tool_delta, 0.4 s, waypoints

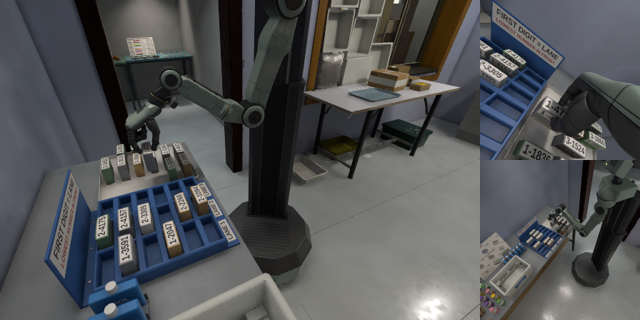R -343 410 729, -1 100 0, -91 -1 -42, 15, tips 19 32 149, 20 80 150, 9 52 80, -13 50 71. Base. Camera 587, 0 54 84, 100 1 0

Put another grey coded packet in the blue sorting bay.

R588541495500500499485t501516496i502485496m500501496r500501497 B500500500
